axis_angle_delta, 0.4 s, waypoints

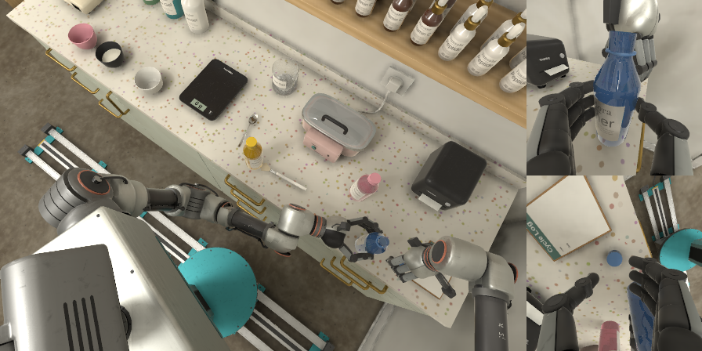R 610 -303 74, 0 0 -100, -99 11 0, 44, tips 0 -32 145, 23 30 147, 0 30 147, -23 30 146. L 563 -206 81, 58 -79 -17, -81 -59 0, 52, tips 0 37 145, 23 -33 147, 0 -33 146, -23 -34 147. Base. Camera 297 -80 938, 17 25 -95, 79 -62 -2

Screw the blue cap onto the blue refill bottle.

right position: -0.1 -0.1 -4.2; rotation: 0.02 1.00 -0.05 0.5; gripper: 4.0; thumb: 0.0 0.2 0.0; index: 0.0 -0.3 0.0; middle: 0.0 -0.3 0.0; ring: 0.0 -0.2 0.0
left gripper: 3.8; thumb: 0.0 -2.8 -0.8; index: 0.0 1.6 -0.3; middle: 0.0 1.6 -0.3; ring: 0.0 1.6 -0.3
base: 0.0 0.0 0.0
